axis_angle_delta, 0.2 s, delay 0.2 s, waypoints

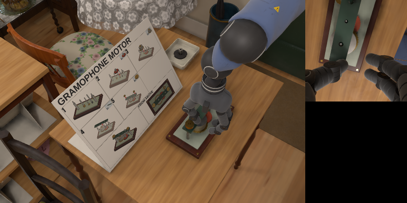R 588 4 122, 1 -1 -100, -95 -31 -1, 29, tips 0 -26 176, 15 26 178, -15 26 178. Base. Camera 361 431 882, 42 -40 -81, -73 -69 -4

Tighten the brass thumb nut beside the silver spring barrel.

position: -1.0 1.5 0.0; rotation: -0.55 0.48 0.69 1.2; gripper: 2.7; thumb: 0.0 0.1 0.0; index: 0.0 0.0 0.0; middle: 0.0 0.1 0.0
base: 0.0 0.0 0.0
